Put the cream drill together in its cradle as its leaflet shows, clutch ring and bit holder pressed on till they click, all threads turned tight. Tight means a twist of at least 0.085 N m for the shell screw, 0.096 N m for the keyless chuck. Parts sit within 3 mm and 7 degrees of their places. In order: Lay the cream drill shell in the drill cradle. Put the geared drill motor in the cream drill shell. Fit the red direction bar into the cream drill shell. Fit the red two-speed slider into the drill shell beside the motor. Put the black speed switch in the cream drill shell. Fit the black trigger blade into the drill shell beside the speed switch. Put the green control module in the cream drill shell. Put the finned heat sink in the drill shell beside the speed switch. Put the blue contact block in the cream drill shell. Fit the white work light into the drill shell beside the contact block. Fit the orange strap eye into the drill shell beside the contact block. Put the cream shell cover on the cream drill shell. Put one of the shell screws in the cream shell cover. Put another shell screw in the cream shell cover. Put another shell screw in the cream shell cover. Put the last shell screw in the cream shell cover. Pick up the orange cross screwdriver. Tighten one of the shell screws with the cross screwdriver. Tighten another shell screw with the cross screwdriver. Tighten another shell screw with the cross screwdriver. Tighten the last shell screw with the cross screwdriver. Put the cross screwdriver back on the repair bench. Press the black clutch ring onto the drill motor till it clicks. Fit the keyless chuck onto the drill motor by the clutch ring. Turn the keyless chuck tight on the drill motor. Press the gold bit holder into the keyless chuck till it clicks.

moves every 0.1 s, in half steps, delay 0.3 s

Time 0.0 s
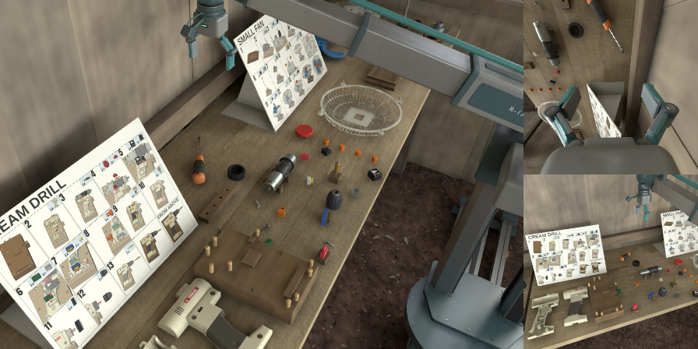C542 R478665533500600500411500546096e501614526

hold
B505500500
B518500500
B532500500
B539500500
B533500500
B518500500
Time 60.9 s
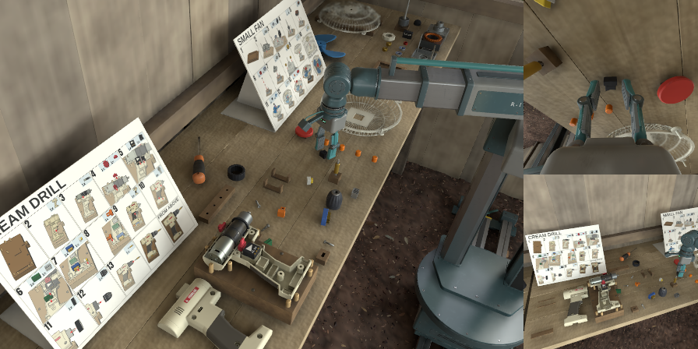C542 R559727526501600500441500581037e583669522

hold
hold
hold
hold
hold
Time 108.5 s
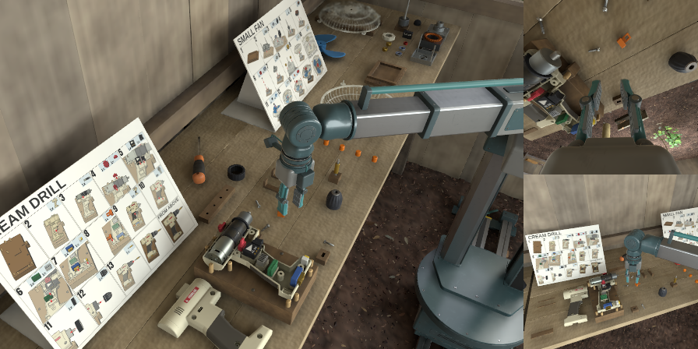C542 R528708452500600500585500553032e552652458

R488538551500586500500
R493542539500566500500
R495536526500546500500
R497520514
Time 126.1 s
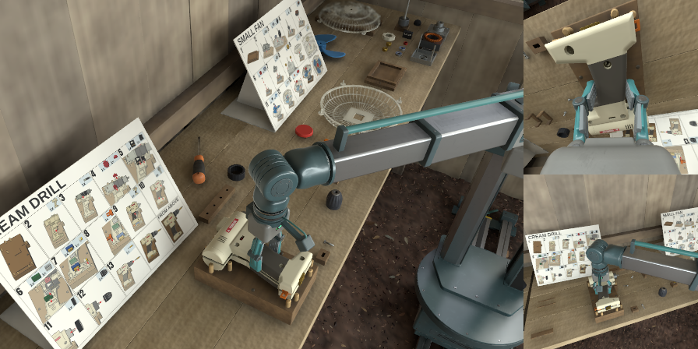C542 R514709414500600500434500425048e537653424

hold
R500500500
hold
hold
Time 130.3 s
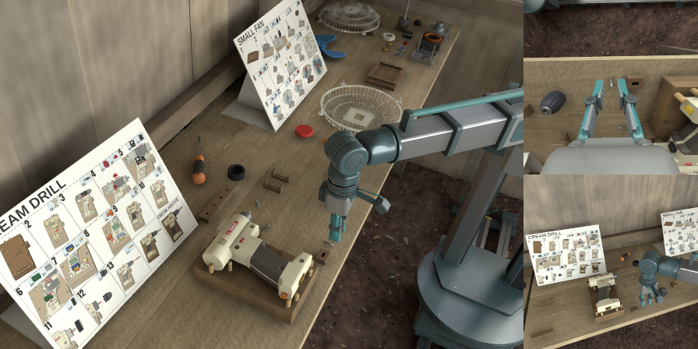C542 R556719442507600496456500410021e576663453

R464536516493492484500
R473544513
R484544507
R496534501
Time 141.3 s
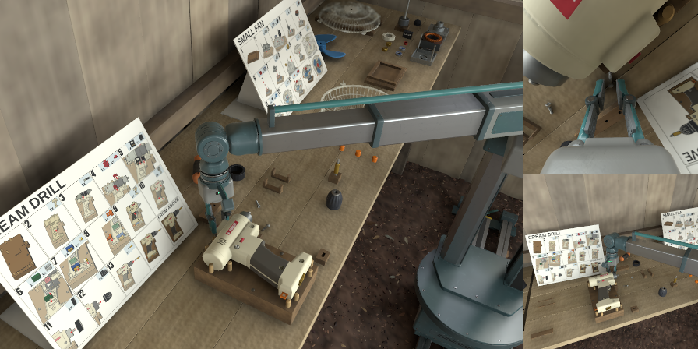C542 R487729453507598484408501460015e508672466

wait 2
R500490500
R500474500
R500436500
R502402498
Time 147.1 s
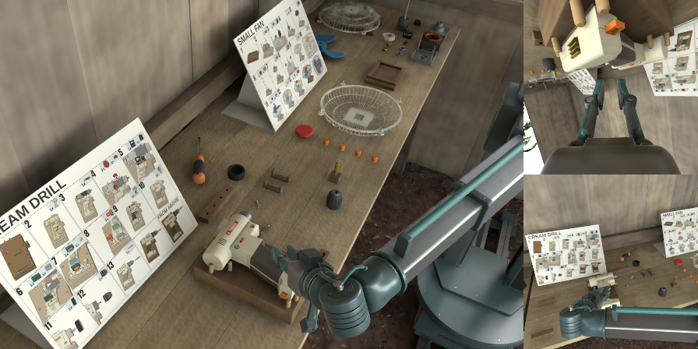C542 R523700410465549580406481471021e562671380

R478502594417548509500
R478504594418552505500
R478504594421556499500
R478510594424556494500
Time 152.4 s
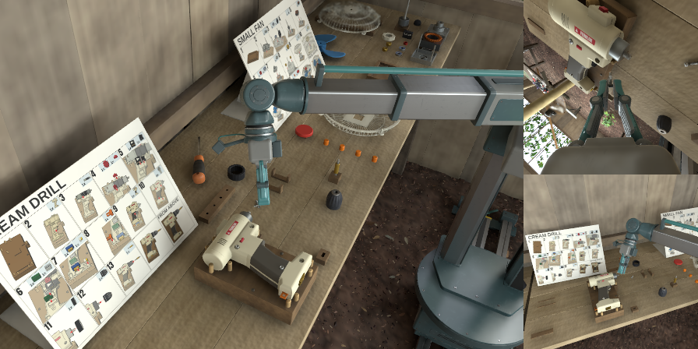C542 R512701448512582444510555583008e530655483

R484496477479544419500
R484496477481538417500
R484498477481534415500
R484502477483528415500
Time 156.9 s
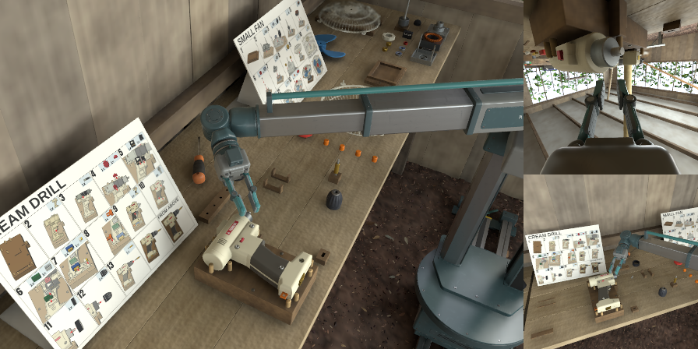C542 R504701443537536414592500539021e508681493

R515512590593502536500
R515534592595502538500
R515556592595502538500
R513582590591502537500
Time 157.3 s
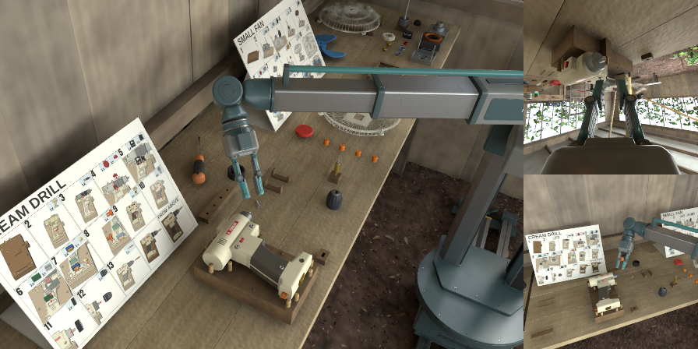C542 R506700455526573437593499538021e515662493

R510594585585502534500
R508582567568502527500
R506558544547500519500
R504532523526500511500
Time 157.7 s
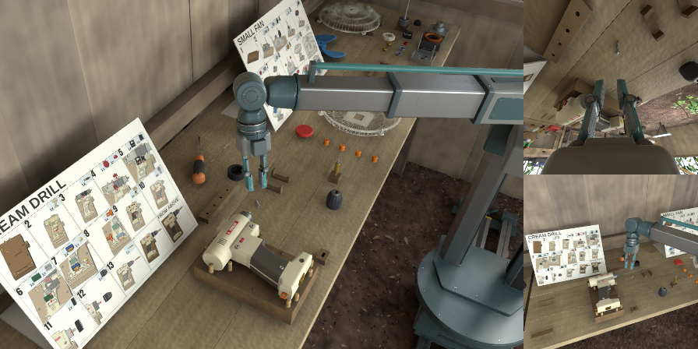C542 R509710470508598482593499536021e527654485

hold
hold
hold
hold
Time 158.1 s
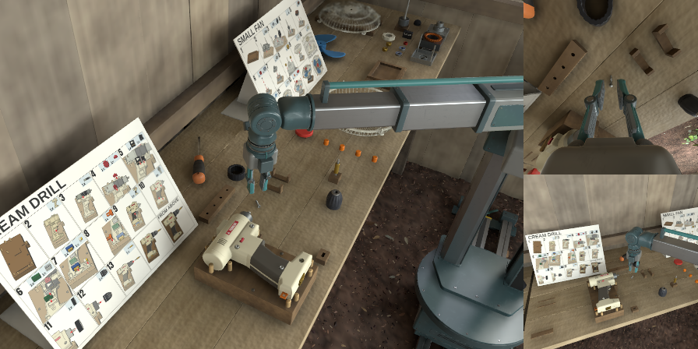C542 R510719477497600507594500535021e535662477

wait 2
R504506489504502501500
R506512477507506503500
R511524465513508505500
R511536461513508505500
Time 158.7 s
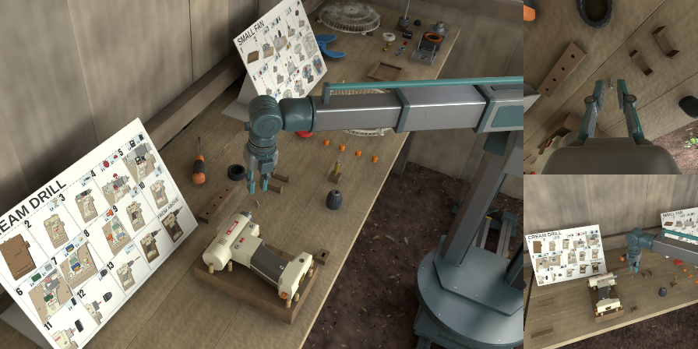C542 R510719477497600508594500535021e536663477

R510544471511506504500
R505544485
R501534494
R500524500
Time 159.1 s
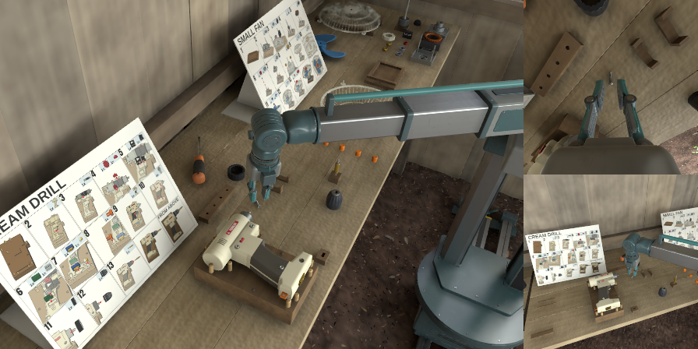C542 R511722473495599514595500532021e538666470

hold
R500506500
hold
R500500500500500500479
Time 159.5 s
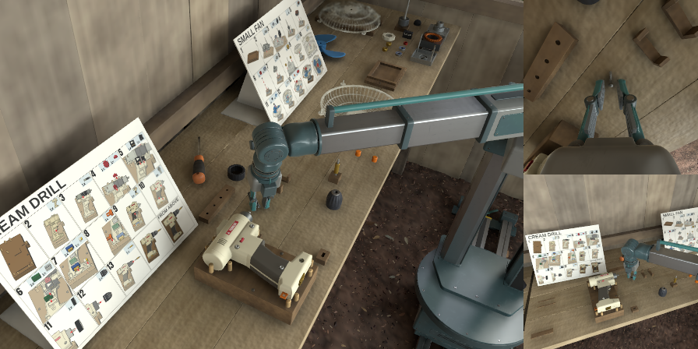C542 R511729471494598517595500530021e539671467

hold
hold
hold
hold
hold
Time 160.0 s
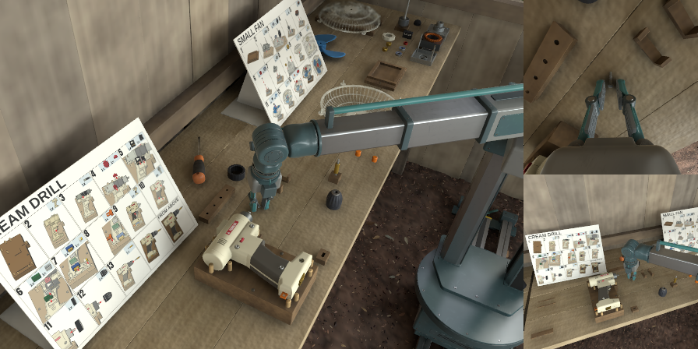C542 R511729471494598517595500530015e539672467

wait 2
R500490500
R500474498498500500500
R504438489493500495500
R509404473484498489500
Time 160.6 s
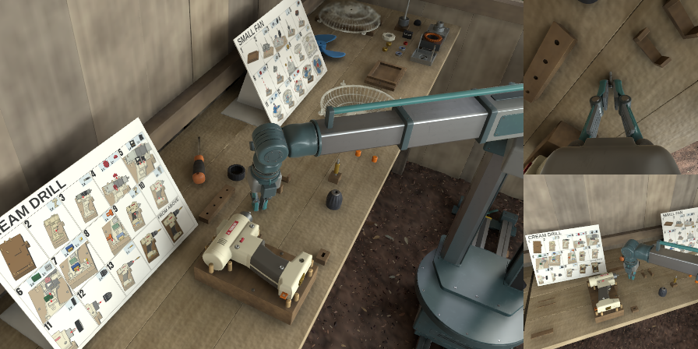C542 R511729471494598517595500530008e539672467

R521378443464494477500
R533372413446488465500
R542394388429486456500
R544424374418484452500
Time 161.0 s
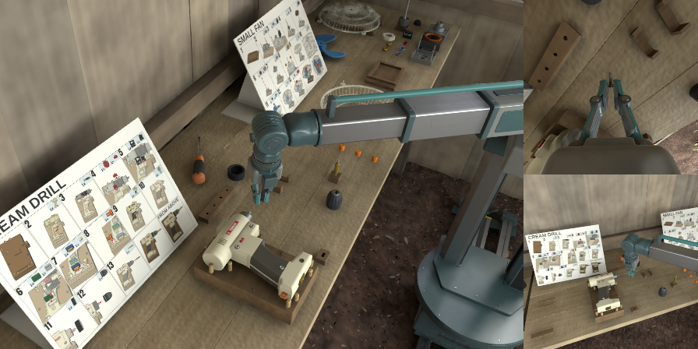C542 R512719469497599512595499531008e538665467

R547456368411484453500
R546476366409484454500
R548486367407486456500
R545492368406488458500
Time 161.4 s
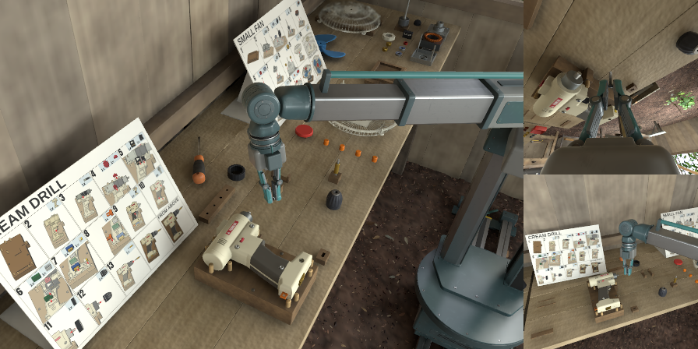C542 R519703451520595476591491540008e533651470

R544494374408492460500
R540500383413494463500
R531508410432496471500
R520516439453498481500
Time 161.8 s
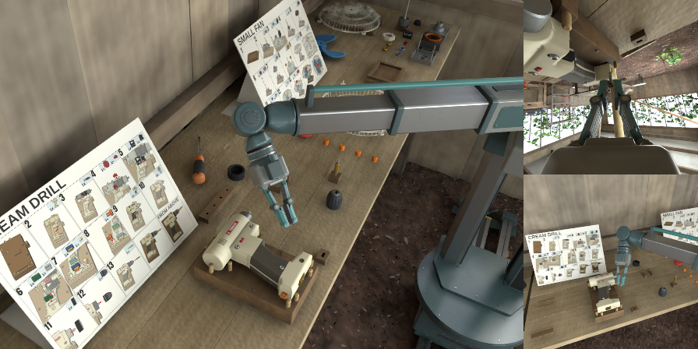C542 R525700433541570441586492550008e527661471

R510514467474500489500
R505510485
hold
hold
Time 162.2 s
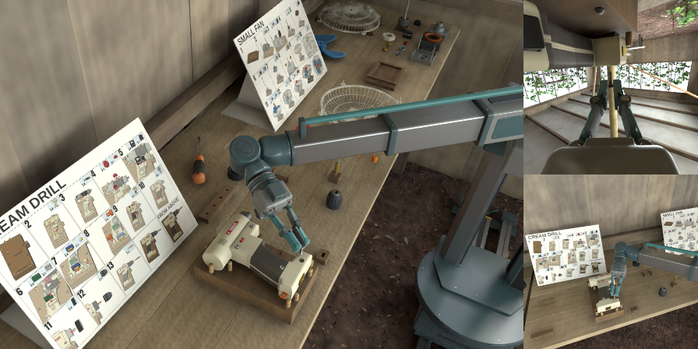C542 R531701416552532421584499555008e526680467

hold
hold
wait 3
R500502500
R500504500502500502500
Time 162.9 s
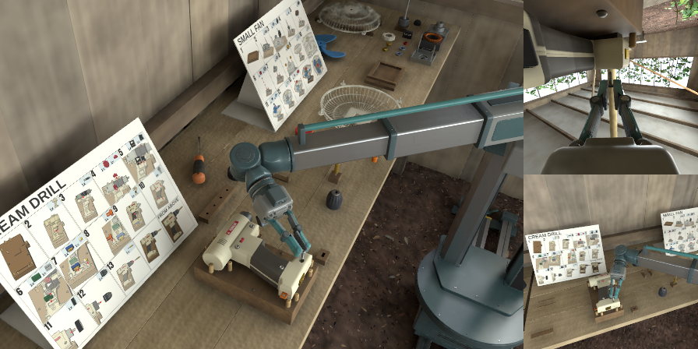C542 R531702415552528420584500555008e526683466

R500508500
R500512500504500503500
R500516500
R500516500
R500514500
R500510500
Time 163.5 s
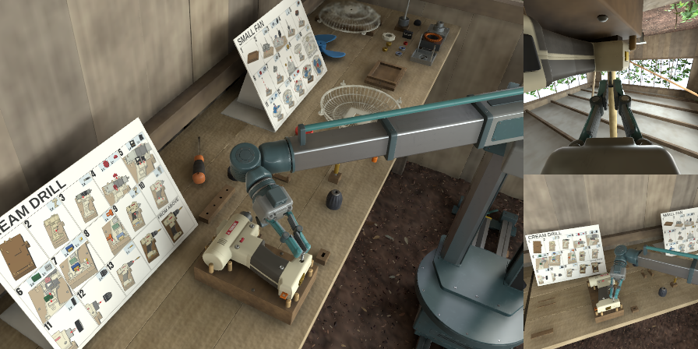C542 R531703415552530420584500555008e526684466

hold
hold
hold
hold
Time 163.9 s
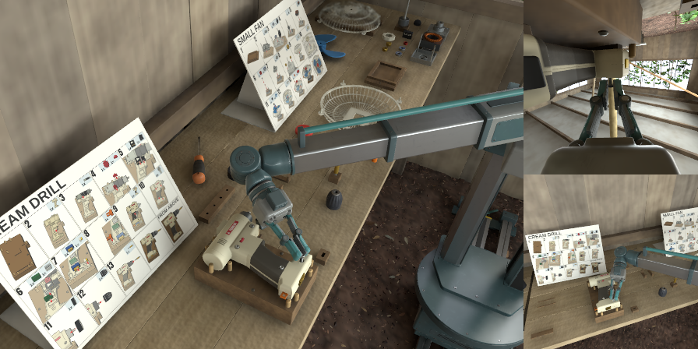C542 R531705415552530420584500555008e526685466

R500500500500500500510
R500500500500500500508
hold
hold
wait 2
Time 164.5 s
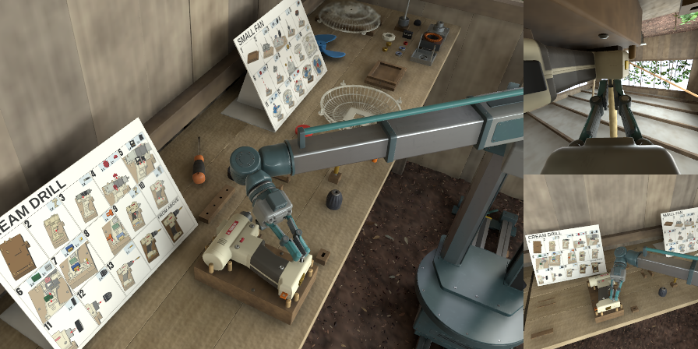C542 R531706415552530420584500555009e526686466

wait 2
R497494506
R494490511500498498500
R488484518500500500500
R483482523501500506535
R477486534504496523500
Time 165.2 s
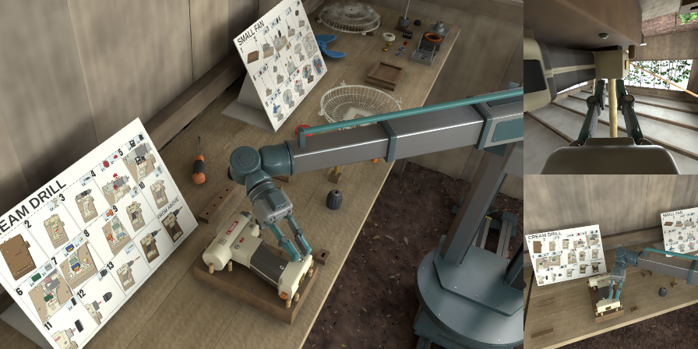C542 R531705415552530420584500555016e526686466

R469492545506492542500
R459500557509484561500
R449504566513476574500
R445504573516468578500
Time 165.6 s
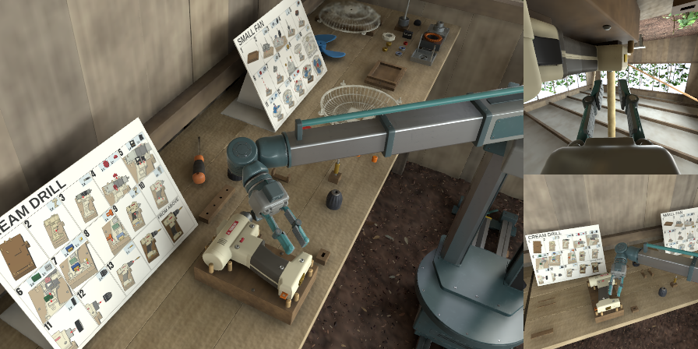C542 R528703419551534421583504556032e524682469

R443504575518462579500
R443504577520456575500
R443504577523452574500
R442502579526446568500
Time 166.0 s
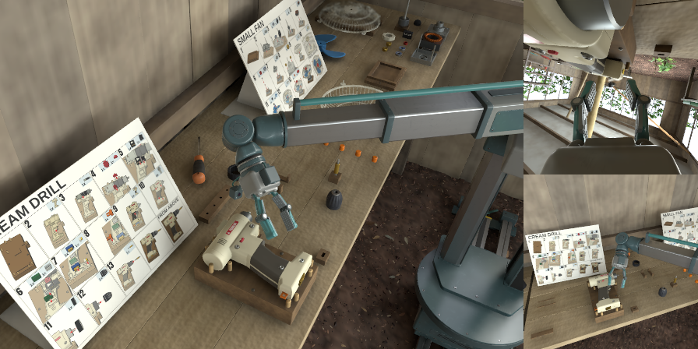C542 R521703430542558430568531567051e521671473

R442502579529442564500
R442502579532438557500
R442502579533434553500
R442502579536430546500
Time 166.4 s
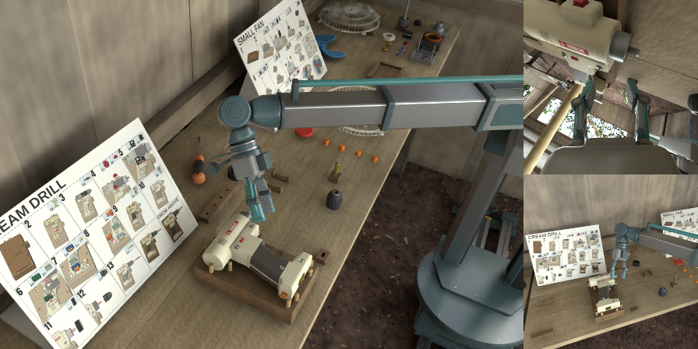C542 R511704442531580449532542585052e519660475

R442500579537428540500
R445502577540426534500
R445502577541424528500
R445502577545424521500
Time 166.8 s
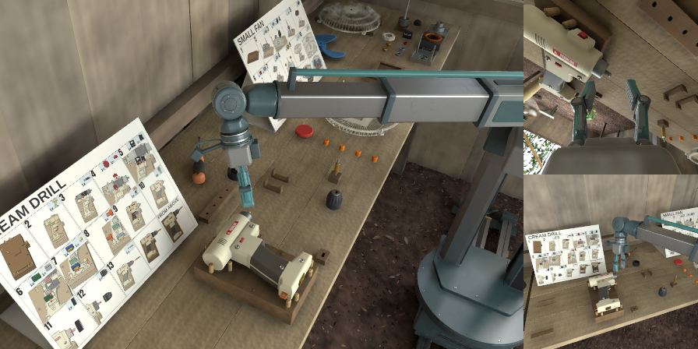C542 R503704453521593470494532595051e516653474

R442500579546422515500
R442500579550422507500
R443500577551422501500
R445500577552422494500
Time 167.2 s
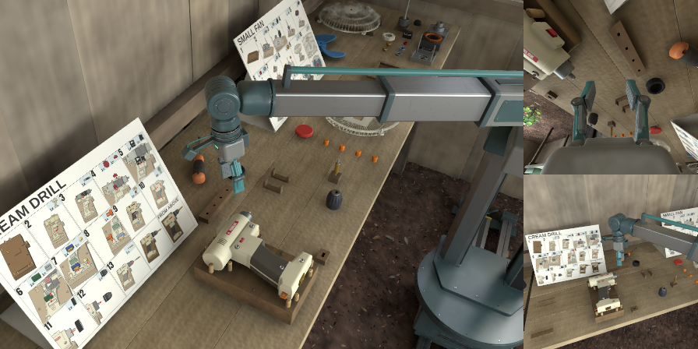C542 R493704468509600502447503585051e513650471

R445502577553424488500
R445508577557426480500
R445518577558428474500
R445536573557432466500
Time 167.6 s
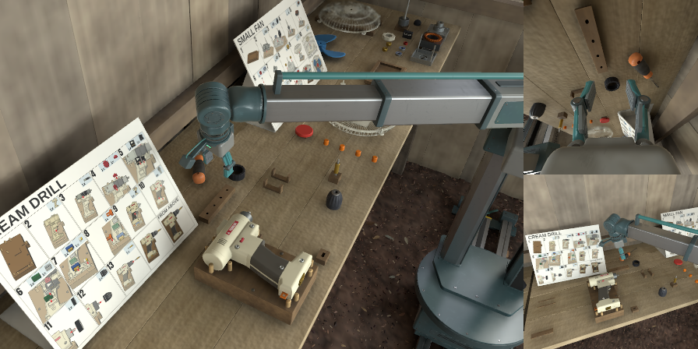C542 R484704480501595531416484552051e508651468

R449554568554438461500
R462556552543452467500
R475544536529468477500
R488526518
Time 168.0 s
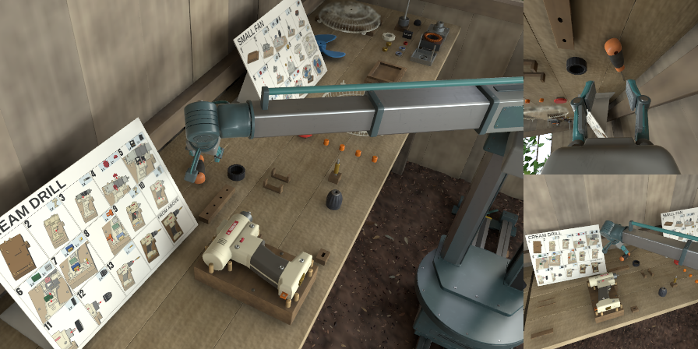C542 R475707493496581558401487511051e503659465

hold
R498506502502498498500
hold
hold
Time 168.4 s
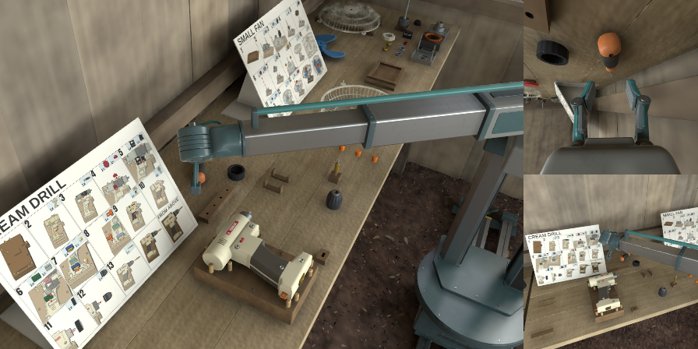C542 R471714499494571570400500492051e499672464

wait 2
R500514500
R500528498
R500544498500498502500
R500554498
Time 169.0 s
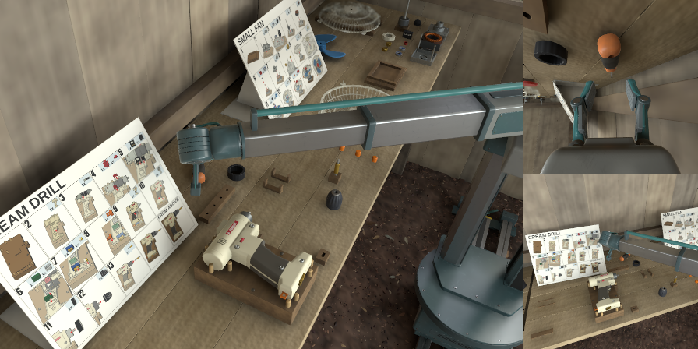C542 R471714499494571570400501491051e498673464

R500558498
R500556500
R500544500
R500526500
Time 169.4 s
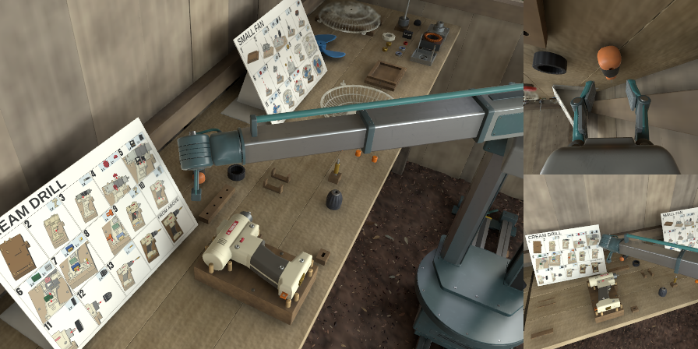C542 R471720499494571570400500491051e499678463

R500514500
hold
hold
R500500500500500500479
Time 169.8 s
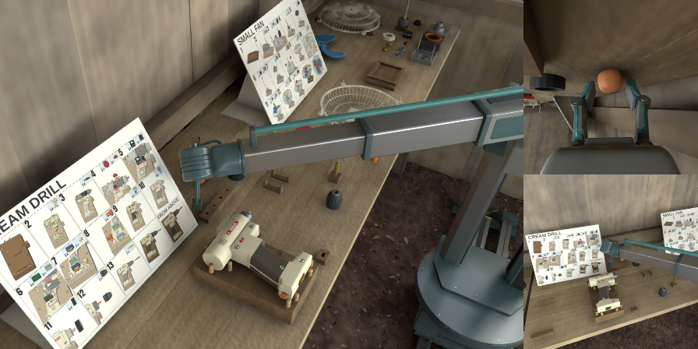C542 R471727499493571570400500491052e499685463

R500500500
hold
hold
hold
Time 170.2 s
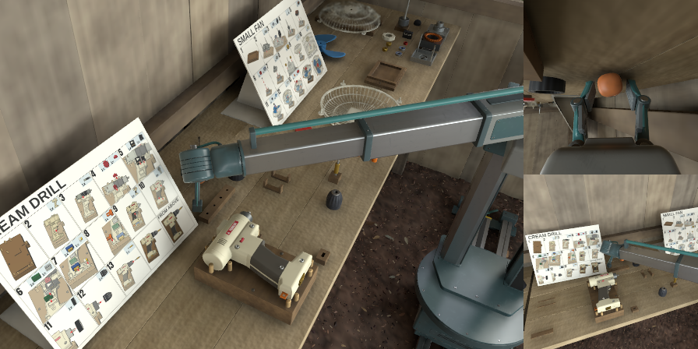C542 R471728498493571570400500491051e499685463

R500500500500500500495
hold
hold
R500494500
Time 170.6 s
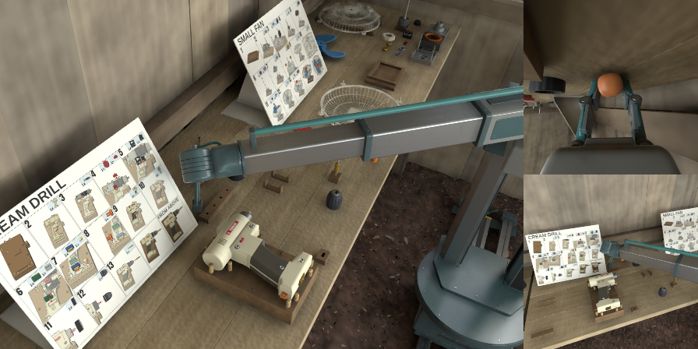C542 R471728498493571570400500491033e499685463

R500484500
R500460500
R505438497496500499500
R515418487481500494500
R527408475463500491500
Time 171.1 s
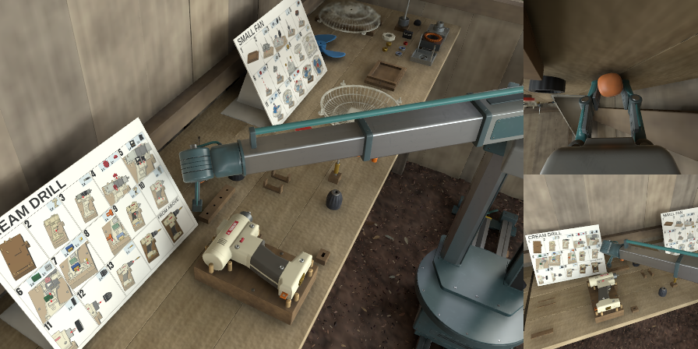C542 R471727498493571570400500491033e499685463

R544404461441498487500
R556402452426496484500
R564402443414496484500
R567400437408496483500
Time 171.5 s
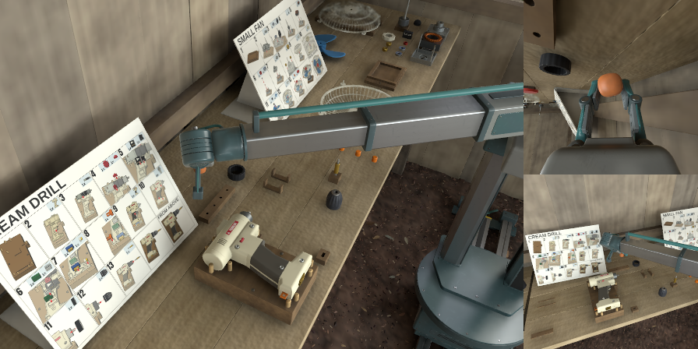C542 R472716497495577564400501491033e500672465

R567400437405494484500
R567402437405494484500
R569412438405494486500
R567428437405494486500
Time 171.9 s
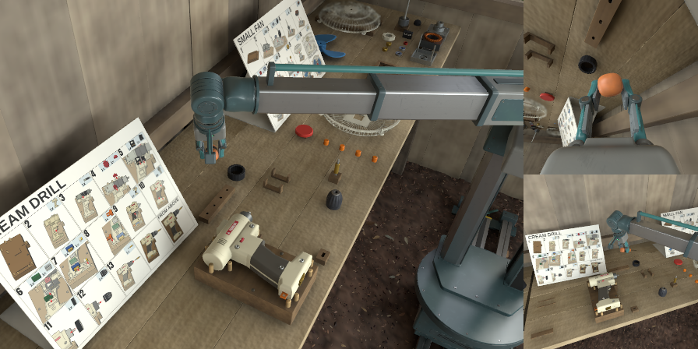C542 R480703490500595532401504488033e506648477

R564454439407496488500
R559478446414496490500
R547504458432498493500
R532522471454498495500
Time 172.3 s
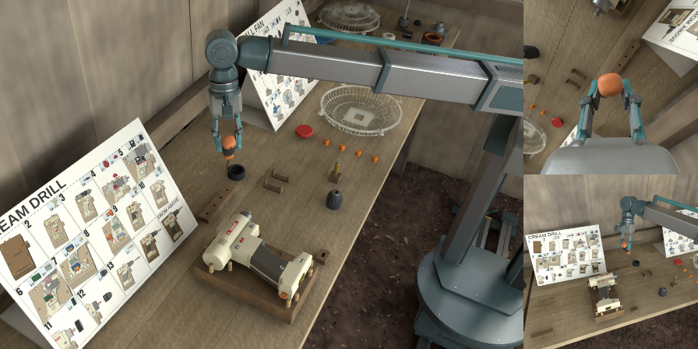C542 R493687478509596475402504482033e512636494

R517536485474500497500
R507538493
R502532498
R502522500
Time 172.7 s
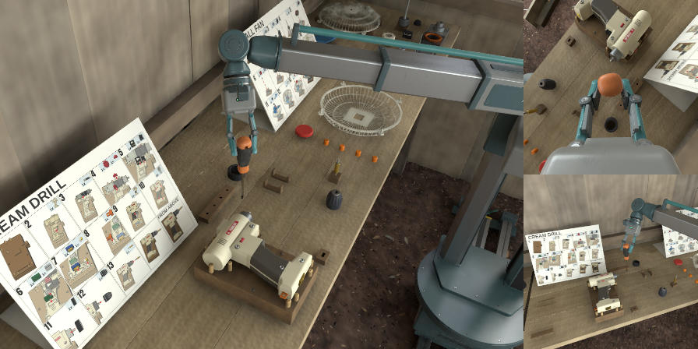C542 R501685471514578439402501479033e518643506

R500510500
hold
hold
R500506500504500501500
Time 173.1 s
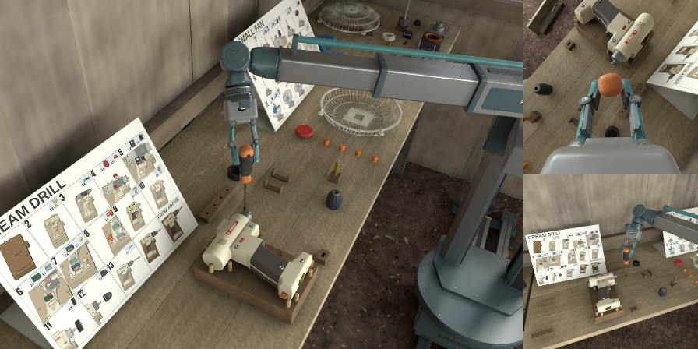C542 R502691470514575435402500479033e519650507

R500506498510500502500
R500506498524500504500
R500506498539500507500
R498506498553500512500
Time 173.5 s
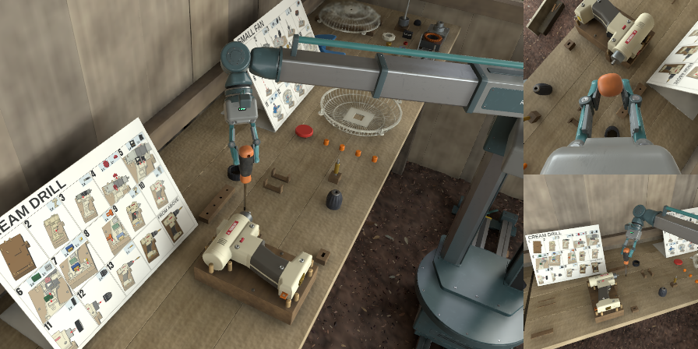C542 R502691470514575435402500479033e519650507

R498506498561500513500
R499508496562500516500
R499508496562500516500
R499508496560500515500
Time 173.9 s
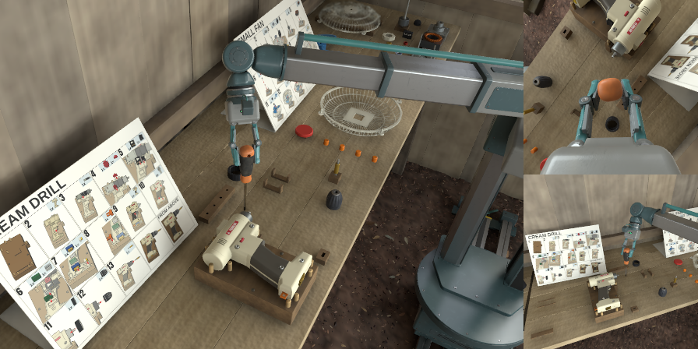C542 R502690470511587452402500479033e520645500

R499508496556500515500
R498508498545500511500
R498508500531500508507
R498506500517500505506
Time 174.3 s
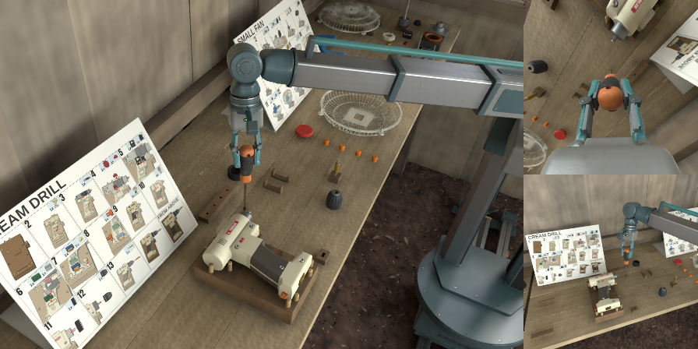C542 R502691469504598482402500478033e524639484

R498506502509500504490
hold
hold
hold
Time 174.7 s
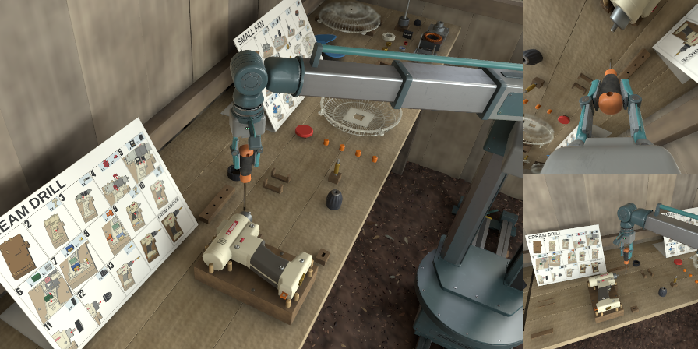C542 R502691469501600499402500478032e526638474

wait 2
R498496500
R498484500
R498450498
R503414494500496500500
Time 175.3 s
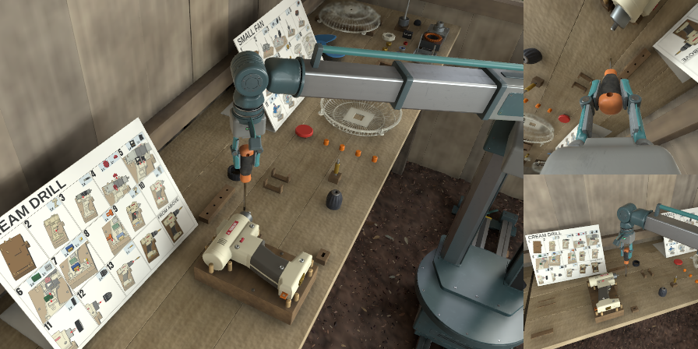C542 R502691469500600500402500478032e526638473

R503384484500480500500
R504374470500462500500
R507386452500440500500
R510406439500424500500
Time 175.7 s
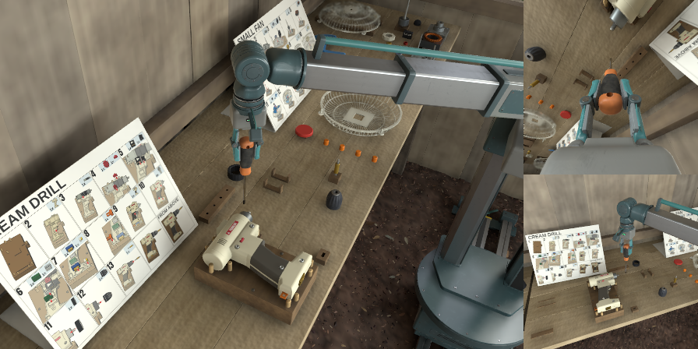C542 R502683469500600500403500477032e526632473

R509442432500412500500
R509468429500408498500
R510488427500408500500
R509496429500408500500
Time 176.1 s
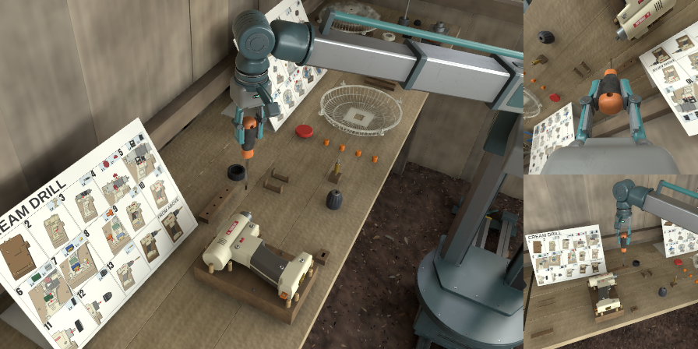C542 R503667463499600500412500452032e527616467

R510498427498408500500
R509500429498408500500
R509506430498412500500
R510510437500420500500
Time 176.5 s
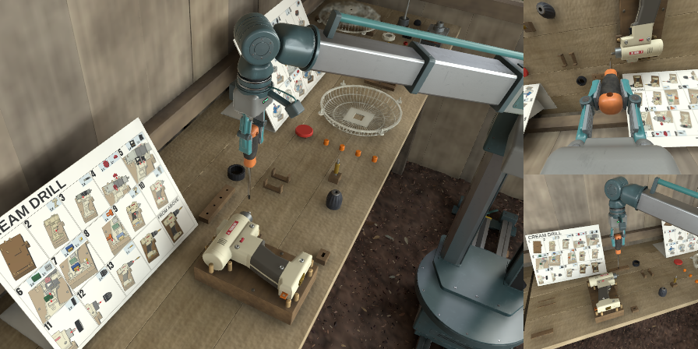C542 R505663450500600500452500412032e528612457

R507516452500438500500
R504516468500458500500
R501514484
hold
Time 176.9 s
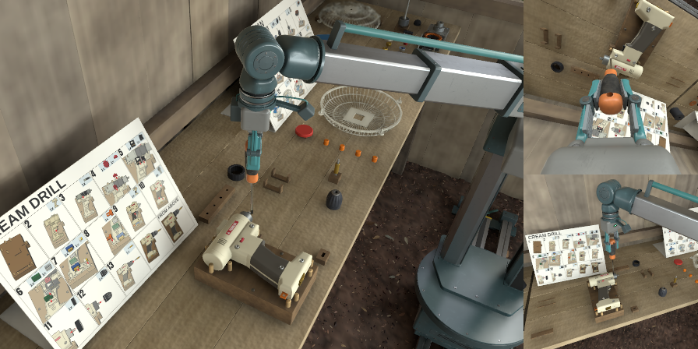C542 R506663440500600500493500400032e529613447

hold
hold
hold
hold
